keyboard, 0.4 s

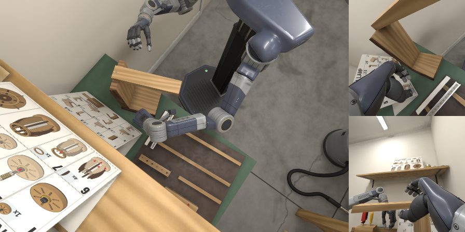R -132 876 523, 18 26 -95, -49 -81 -31, 52, tips 15 13 125, 21 80 125, 4 80 125, -12 81 122, -27 82 109. L -130 1051 237, 0 100 0, 68 0 -73, 23, tips 15 -28 124, 23 -66 125, 6 -66 126, -10 -40 66, -22 -39 59. Base. Camera 2103, 0 97 24, 100 0 0

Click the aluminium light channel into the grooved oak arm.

R> a7 r13 s8 k7 e5 j13
